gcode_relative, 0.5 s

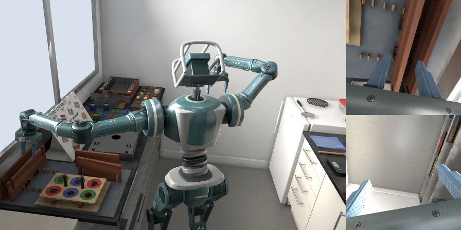R 379 -296 1168, 0 0 -100, 0 100 0, 110. L 203 792 978, 7 14 -99, 40 90 16, 42. Base. Camera -1174 553 1838, 84 -31 -44, -31 -95 6

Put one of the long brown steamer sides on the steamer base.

T2 G91 G1 X6.0 Y5.8 Z-49.9
